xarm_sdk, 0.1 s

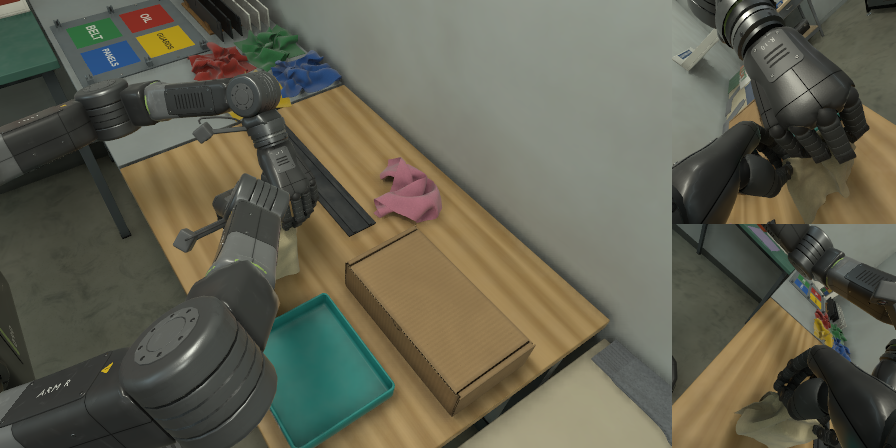R 440 -12 151, 7 6 -100, 3 100 6, 0, tips 15 51 119, 23 55 124, 3 57 125, -13 53 122, -28 55 110. L 529 -13 150, 0 -5 -100, 4 100 -5, 0, tips 16 -47 121, 21 -60 125, 5 -55 124, -13 -54 122, -28 -55 109. Base. Camera 274 -575 841, 36 55 -76, 84 -54 0
right.set_servo_cartesian([439.5, -12.0, 150.9, 176.6, 3.8, 177.9])
right.set_gripper_position(0)
right.move_thumb(15.2, 51.2, 119.4)
right.move_index(22.9, 55.3, 124.2)
right.move_middle(3.1, 57.1, 124.7)
right.move_ring(-12.6, 52.6, 121.8)
right.move_little(-28.0, 54.6, 109.6)
left.set_servo_cartesian([529.0, -13.1, 149.8, -177.4, -0.1, 177.6])
left.set_gripper_position(0)
left.move_thumb(16.4, -46.5, 121.4)
left.move_index(21.0, -60.3, 125.1)
left.move_middle(4.5, -55.1, 123.7)
left.move_ring(-12.5, -53.7, 121.6)
left.move_little(-27.9, -55.2, 109.5)
base.move(0.0, 0.0, 0.0)

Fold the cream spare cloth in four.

right.set_servo_cartesian([438.7, -13.1, 150.9, 176.4, 3.8, 177.9])
right.move_thumb(18.6, 66.6, 110.7)
right.move_index(20.4, 41.7, 118.1)
right.move_middle(4.6, 49.8, 121.4)
right.move_ring(-12.6, 52.5, 121.8)
right.move_little(-27.9, 54.5, 109.6)
left.set_servo_cartesian([528.7, -14.2, 150.0, -177.6, 0.0, 177.6])
left.move_thumb(18.4, -67.9, 110.2)
left.move_index(19.9, -42.4, 118.1)
left.move_middle(4.3, -51.0, 121.5)
left.move_little(-28.0, -55.2, 109.5)
base.move(-6.7, -44.2, -0.1)
